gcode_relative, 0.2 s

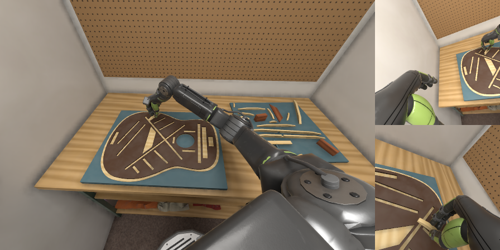R 643 -147 961, 2 4 -100, 93 37 3, 4, tips 15 37 125, 24 56 126, 7 55 126, -10 42 57, -22 42 52. L 390 284 1287, -5 -16 -99, -99 17 2, 96, tips 15 12 123, 21 -106 124, 4 -106 125, -13 -107 122, -28 -104 102. Base. Head -29 46. Camera 92 -38 1434, 61 -33 -72, -48 -88 0

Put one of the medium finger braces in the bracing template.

T1 G91 G1 X10.1 Y-15.9 Z-17.7 A0.3 B-0.3 C-5.4 S0.0
